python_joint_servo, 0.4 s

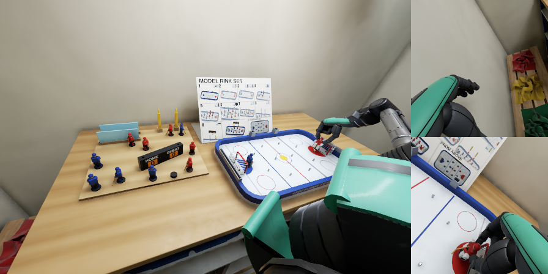R joints 118 112 -88 36 98 -73 -53, 124 -862 90, 1 0 -100, 89 -45 1, 8, tips 15 30 124, 15 62 125, 7 45 63, -10 42 56, -22 42 51. L joints -35 61 86 126 89 -97 7, 314 462 233, 0 0 -100, -100 0 0, 96, tips 15 12 123, 21 -106 124, 4 -106 125, -13 -107 122, -28 -104 102. Torso joints 230. Base. Head -46 29. Camera 126 -66 439, 54 -63 -56, -71 -70 10
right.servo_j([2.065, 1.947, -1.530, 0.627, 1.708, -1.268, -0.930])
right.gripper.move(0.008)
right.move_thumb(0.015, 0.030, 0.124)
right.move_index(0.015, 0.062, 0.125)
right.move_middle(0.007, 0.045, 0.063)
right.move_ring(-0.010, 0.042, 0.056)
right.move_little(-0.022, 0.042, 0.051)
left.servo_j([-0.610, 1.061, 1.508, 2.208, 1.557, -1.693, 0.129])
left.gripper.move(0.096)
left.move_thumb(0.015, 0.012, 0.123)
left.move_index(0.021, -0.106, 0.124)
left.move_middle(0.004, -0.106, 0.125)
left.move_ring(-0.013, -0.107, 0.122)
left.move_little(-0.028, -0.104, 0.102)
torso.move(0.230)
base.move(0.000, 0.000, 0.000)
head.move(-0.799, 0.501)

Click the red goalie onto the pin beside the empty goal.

right.servo_j([2.080, 1.892, -1.534, 0.515, 1.725, -1.297, -0.985])
right.gripper.move(0.000)
right.move_thumb(0.016, 0.045, 0.119)
right.move_index(0.018, 0.048, 0.120)
right.move_ring(-0.010, 0.042, 0.057)
right.move_little(-0.021, 0.042, 0.051)
left.servo_j([-0.610, 1.062, 1.508, 2.208, 1.557, -1.692, 0.129])
head.move(-0.796, 0.500)
